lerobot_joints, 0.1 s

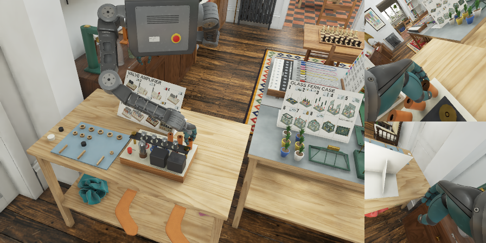R joints 44 22 -73 99 68 -62 -36, 378 76 1054, 0 -1 -100, -17 99 -1, 34, tips 15 22 125, 24 72 126, 7 71 126, -10 40 66. L joints -47 8 -94 67 -89 -63 88, -311 -108 932, -4 -2 -100, -71 70 1, 24, tips 15 -27 124, 24 -67 125, 6 -66 124, -11 -43 56. Torso joints 600. Base. Camera -1348 141 1936, 76 -15 -63, -17 -98 3
{"right_j1.pos": 43.6, "right_j2.pos": 22.0, "right_j3.pos": -72.6, "right_j4.pos": 98.5, "right_j5.pos": 68.2, "right_j6.pos": -61.9, "right_j7.pos": -35.9, "right_grip.pos": 35, "right_thumb_x.pos": 14.7, "right_thumb_y.pos": 22.5, "right_thumb_z.pos": 124.5, "right_index_x.pos": 23.9, "right_index_y.pos": 71.6, "right_index_z.pos": 125.8, "right_middle_x.pos": 6.5, "right_middle_y.pos": 71.4, "right_middle_z.pos": 125.6, "right_ring_x.pos": -9.8, "right_ring_y.pos": 40.1, "right_ring_z.pos": 65.5, "left_j1.pos": -47.3, "left_j2.pos": 8.2, "left_j3.pos": -93.7, "left_j4.pos": 66.9, "left_j5.pos": -89.5, "left_j6.pos": -62.9, "left_j7.pos": 87.7, "left_grip.pos": 25, "left_thumb_x.pos": 15.3, "left_thumb_y.pos": -27.4, "left_thumb_z.pos": 124.3, "left_index_x.pos": 24.0, "left_index_y.pos": -66.5, "left_index_z.pos": 125.3, "left_middle_x.pos": 6.3, "left_middle_y.pos": -66.0, "left_middle_z.pos": 124.5, "left_ring_x.pos": -10.5, "left_ring_y.pos": -43.3, "left_ring_z.pos": 56.0, "t1.pos": 600.1, "forward.pos": 0.0, "left.pos": 0.0, "turn_left.pos": 0.0}

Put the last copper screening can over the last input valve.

{"right_j1.pos": 43.6, "right_j2.pos": 22.0, "right_j3.pos": -72.6, "right_j4.pos": 98.5, "right_j5.pos": 68.2, "right_j6.pos": -61.9, "right_j7.pos": -35.8, "right_grip.pos": 35, "right_thumb_x.pos": 14.3, "right_thumb_y.pos": 21.9, "right_thumb_z.pos": 124.5, "right_index_x.pos": 23.8, "right_index_y.pos": 71.8, "right_index_z.pos": 125.7, "right_middle_x.pos": 6.6, "right_middle_y.pos": 71.5, "right_middle_z.pos": 125.6, "right_ring_x.pos": -9.8, "right_ring_y.pos": 40.5, "right_ring_z.pos": 65.5, "left_j1.pos": -47.3, "left_j2.pos": 8.2, "left_j3.pos": -93.7, "left_j4.pos": 66.8, "left_j5.pos": -89.4, "left_j6.pos": -62.9, "left_j7.pos": 87.7, "left_grip.pos": 9, "left_thumb_x.pos": 17.4, "left_thumb_y.pos": -48.8, "left_thumb_z.pos": 117.0, "left_index_x.pos": 22.2, "left_index_y.pos": -54.4, "left_index_z.pos": 121.3, "left_middle_x.pos": 6.3, "left_middle_y.pos": -57.0, "left_middle_z.pos": 120.4, "left_ring_x.pos": -10.7, "left_ring_y.pos": -42.5, "left_ring_z.pos": 55.8, "t1.pos": 600.0, "forward.pos": 0.0, "left.pos": 0.0, "turn_left.pos": 0.0}
